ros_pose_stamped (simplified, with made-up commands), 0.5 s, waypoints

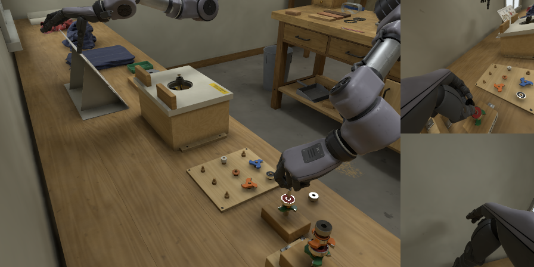R 680 -173 1189, 58 -12 -80, 66 -50 56, 96, tips 15 -12 123, 26 105 124, 5 106 125, -16 106 122, -40 102 103. L 351 531 985, -12 -24 -96, -87 50 -2, 10, tips 15 -35 124, 22 -63 126, 5 -58 125, -12 -42 56, -28 -40 51. Base. Camera 795 921 1463, -40 -75 -53, -87 49 -3
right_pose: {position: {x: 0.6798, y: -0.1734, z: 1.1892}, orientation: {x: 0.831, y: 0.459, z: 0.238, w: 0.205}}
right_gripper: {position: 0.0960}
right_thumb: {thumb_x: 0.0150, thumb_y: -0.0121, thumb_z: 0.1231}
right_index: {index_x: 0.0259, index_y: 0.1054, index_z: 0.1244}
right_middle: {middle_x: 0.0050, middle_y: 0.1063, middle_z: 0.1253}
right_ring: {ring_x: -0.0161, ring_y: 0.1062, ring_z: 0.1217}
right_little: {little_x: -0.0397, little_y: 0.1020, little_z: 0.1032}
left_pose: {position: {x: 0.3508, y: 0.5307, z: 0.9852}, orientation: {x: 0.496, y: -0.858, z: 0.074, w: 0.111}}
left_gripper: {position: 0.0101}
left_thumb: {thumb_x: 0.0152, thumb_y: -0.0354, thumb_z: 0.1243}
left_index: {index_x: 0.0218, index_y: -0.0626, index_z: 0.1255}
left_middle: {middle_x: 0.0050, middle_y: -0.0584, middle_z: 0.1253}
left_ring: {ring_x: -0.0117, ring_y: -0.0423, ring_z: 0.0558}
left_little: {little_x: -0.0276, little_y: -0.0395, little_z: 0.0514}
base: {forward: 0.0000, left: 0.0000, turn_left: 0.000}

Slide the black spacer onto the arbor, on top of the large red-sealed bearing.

right_pose: {position: {x: 0.6799, y: -0.1736, z: 1.1893}, orientation: {x: 0.831, y: 0.459, z: 0.238, w: 0.205}}
left_pose: {position: {x: 0.3496, y: 0.5309, z: 0.9750}, orientation: {x: 0.496, y: -0.859, z: 0.071, w: 0.111}}
left_gripper: {position: 0.0000}
left_thumb: {thumb_x: 0.0169, thumb_y: -0.0483, thumb_z: 0.1203}
left_index: {index_x: 0.0209, index_y: -0.0548, index_z: 0.1233}
left_middle: {middle_x: 0.0050, middle_y: -0.0528, middle_z: 0.1230}
left_ring: {ring_x: -0.0117, ring_y: -0.0433, ring_z: 0.0558}
left_little: {little_x: -0.0275, little_y: -0.0401, little_z: 0.0509}
base: {forward: -0.0001, left: 0.0002, turn_left: 0.000}
